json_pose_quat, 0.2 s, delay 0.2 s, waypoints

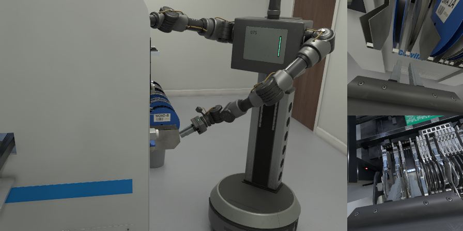R 757 -550 1049, 40 -39 -83, -71 -71 0, 22. L 470 -257 732, 62 -62 -48, -71 -71 1, 20. Camera 1847 614 1416, -78 -53 -34, -57 82 3
{"right": {"position": [0.757, -0.550, 1.049], "rotation": [0.111, 0.884, -0.366, 0.270], "gripper": 0.022}, "left": {"position": [0.470, -0.257, 0.732], "rotation": [0.197, 0.796, -0.328, 0.469], "gripper": 0.020}}

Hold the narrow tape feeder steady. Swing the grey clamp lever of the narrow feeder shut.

{"right": {"position": [0.761, -0.555, 1.040], "rotation": [0.107, 0.886, -0.366, 0.263]}, "left": {"position": [0.476, -0.263, 0.733], "rotation": [0.197, 0.795, -0.329, 0.469]}}
